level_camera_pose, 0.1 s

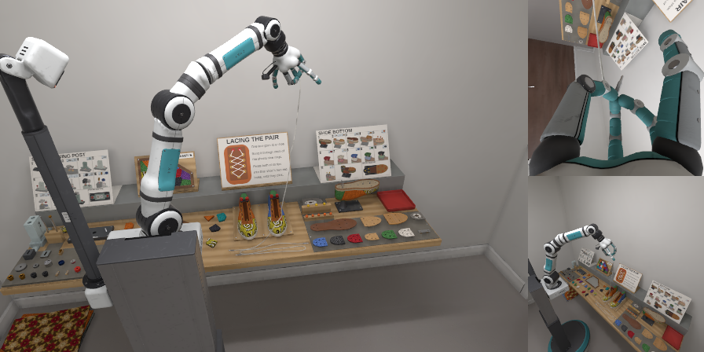R 110 371 1297, 44 77 47, 28 -61 75, 0, tips 0 -9 134, 90 -29 145, 7 8 134, -3 3 135, -89 -29 145. Base. Camera 1203, -3 53 85, 100 5 0
R528593574544577547528439575000t500500500i500500500m500500500r500500500l500500500 B500500500

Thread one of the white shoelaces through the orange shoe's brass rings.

R530600575542580543528444578000t500505496i501500500m496497497r503498497l499501500
